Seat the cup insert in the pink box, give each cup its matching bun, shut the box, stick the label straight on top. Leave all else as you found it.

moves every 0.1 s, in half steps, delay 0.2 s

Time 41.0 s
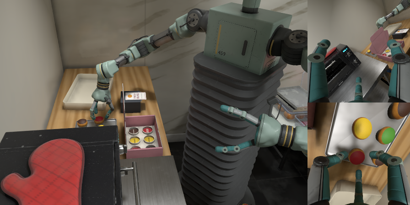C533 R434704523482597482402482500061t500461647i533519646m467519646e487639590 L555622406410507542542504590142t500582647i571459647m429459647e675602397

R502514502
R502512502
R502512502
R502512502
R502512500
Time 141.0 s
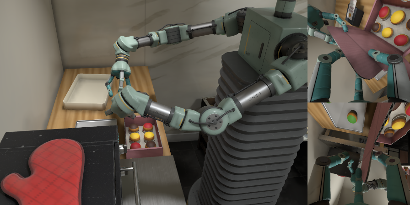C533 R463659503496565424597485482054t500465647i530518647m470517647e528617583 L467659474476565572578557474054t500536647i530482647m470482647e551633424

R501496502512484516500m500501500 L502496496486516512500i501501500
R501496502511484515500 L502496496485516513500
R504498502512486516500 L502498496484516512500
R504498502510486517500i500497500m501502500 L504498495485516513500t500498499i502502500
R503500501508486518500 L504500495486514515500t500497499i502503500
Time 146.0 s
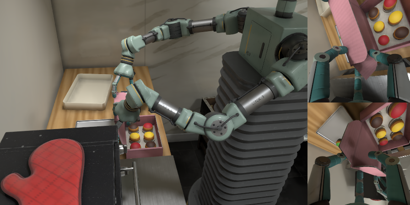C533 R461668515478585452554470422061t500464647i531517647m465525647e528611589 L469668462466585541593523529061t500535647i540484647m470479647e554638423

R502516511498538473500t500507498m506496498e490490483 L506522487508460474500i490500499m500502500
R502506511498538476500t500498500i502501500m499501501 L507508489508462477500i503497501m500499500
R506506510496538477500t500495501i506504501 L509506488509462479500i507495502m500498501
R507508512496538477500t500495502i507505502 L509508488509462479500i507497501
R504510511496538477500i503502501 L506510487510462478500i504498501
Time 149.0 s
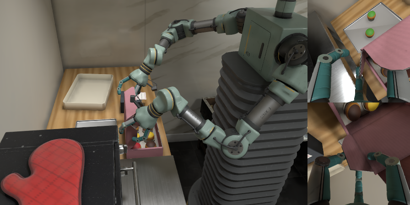C533 R470675522443576469450438440054t500463647i526519646m470517646e536616601 L479675458437576514504485599054t500533646i530482647m468482647e575662428

Ri504498501
Rt500503500 Lt500501500m501504500
hold
R504496495499498498500t500498500i505502500m496502500 L502498503500502500500t500504500i503498500m498502500
R507496492500490500500t500489500i511506500m489506501 L504498507500510500500t500512500i511494500m490497499
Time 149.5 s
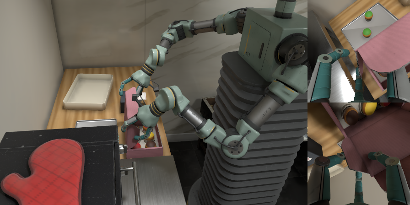C533 R472675520443576469449438440055t500463647i530518647m470517646e536617601 L480675460437576515504485599055t500535647i530482647m468482647e576662428

R506496487500482500500t500487500 L504496511500518500500m488496499
R509496483501474502500t500488499m493504500 L505496513498526501500m488496499
R511494482502468503500t500493499 L505496516498532504500m492497499
R512494481502466503500i502501500 L506496518498534504500m494499499
R511494480502466503500i499499500m501499500 L507494519499534503500
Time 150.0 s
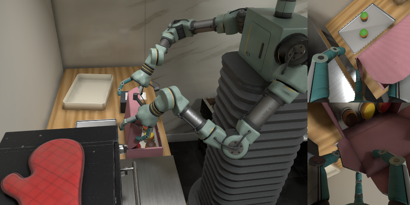C533 R473675518447576463458438434080t500449646i540523647m460523647e535615601 L480675462439576522517486598079t500546647i540477647m457476646e575661426

R511494480501466502500t500509500i491495499m509495499 L507494519499534503500m499502500
R511494480501466502500t500519498i481489495m519489495 L507494519498534501500
R511496482501468502500t500528495i472483490m528484490 L506496515498532501500m502504501
R510496485500470504500t500502500i508504501m492505501 L508498514498532501500m503505501
R511498487500472504500t500493502m483510504 L509500511499528503500m504506501
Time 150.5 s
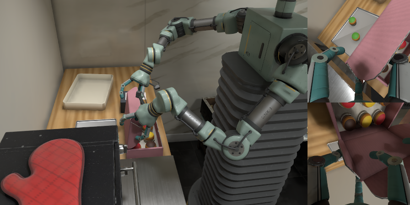C533 R475674514456576452477439424048t500460645i524514643m476514643e535612602 L481674467445576534541488591082t500547647i540477647m454473646e573658422

R515500489501472502500t500487503m476514505 L509502508499526503500m505506501
R515502494501474502500t500493501m490506501 L510502506499526503500m505506501
R515502494501474502500m498501500 L512502505499526503500m505505501
R514502496501476502500 L510502506499524503500m506504500
R514502496501476502500 L510502506498524501500
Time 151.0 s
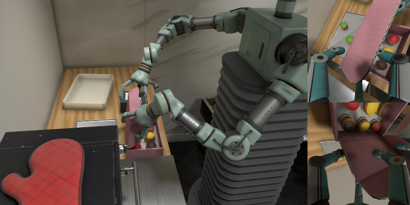C533 R477675512465576445493439421081t500450647i540523647m458524647e534610602 L483675468452576544558491581079t500547647i540477647m457477647e573656419

R514504496501476502500t500501500 L510502506498524501500m505503500
R514504496501476502500t500502500 L512502505498526501500
R515504494501476502500t500503500 L512502505499524503500
R516504495502476503500t500504500 L513504506500524504500m504502500
R519510496501482509500t500504500 L517508506499518510500
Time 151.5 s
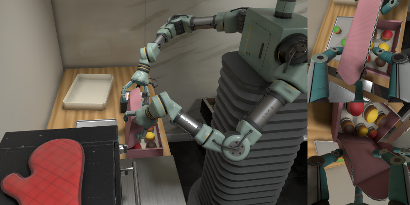C533 R479675512474576441508440420080t500449647i541523647m459524647e534609602 L485676470459576550572492569077t500547647i540477647m460478647e572654417

R522514499497488515500t500505500 L519512505497512515500m503502499
R527518498496494521500 L524516505497504523500m502502499
R527518498495498524500e519526517 L524518505498502524500
R527518498495500524500t500503500 L525520504498500524500m500501500
R527518498495500524500 L524520502498500524500
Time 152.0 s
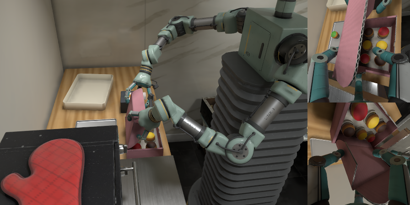C533 R483678512471573438522442422078t500453647i541523647m459524647e537613605 L489679471455573552577502563076t500547647i541476647m462477646e577659416

R526518497494500522500 L523518503498500524500
R522516499493500520500 L520516502499500522500m500501501
R515510498496500514500 Lm499501501
L507506500i498502500
hold
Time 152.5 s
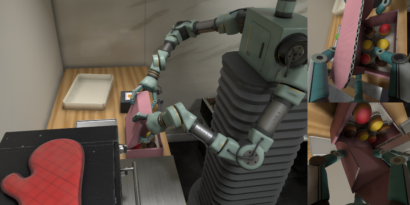C533 R486682513461566436531444423078t500454647i541523647m459523647e542621609 L492682471445566551576515563078t500547647i542475647m460477646e587665417

R502500496498500501500
Lm500501500
Li497503499
Rt500501501
hold
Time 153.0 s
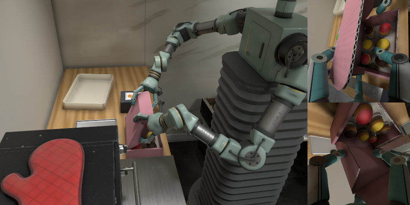C533 R487682513460565436532444423077t500454647i541523647m459523647e543622609 L492682471444565551576516563079t500547647i542476647m459477647e588665417

Lm501500500
R507500496499500503500 L504502500500500504500
R513506495499500510500t500501500 L511508498500502512500i497503500
R519512496498500517500t500500499 L515514498498502517500m502500500
R523518496496502521500 L520518498496504521500
R524520498497502523500 L521520497495504524500
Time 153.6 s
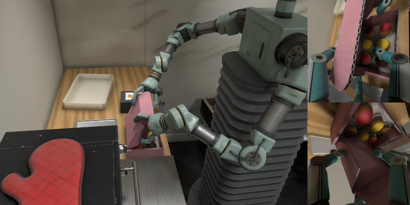C533 R487683513458564436533445423078t500453647i541523647m459523647e545625610 L493683471442564551576518563079t500547647i542476646m459477647e591667417

R524520498498502524500 L521520497495504524500i496502500
R525520499500502523500t500502500 L521522497494504522500
R531522501502502520500 L526524497492502518500i495502500
R536524502507502512500t500503500 L531526498488502511500
R537526504512502505500 L537526500486502504500e532514511
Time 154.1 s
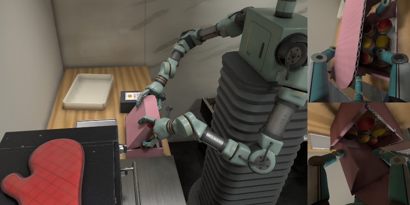C533 R491687513448556436541450424079t500452647i541523647m459523647e555637611 L496687471434556551573532560079t500547647i542477646m459476646e601671418

R532522503512500500500t500503500 L532522500487502498500
R520514502509500499500 Li496502500m502502500
L511506498496500498500
L504502500m502503500
hold
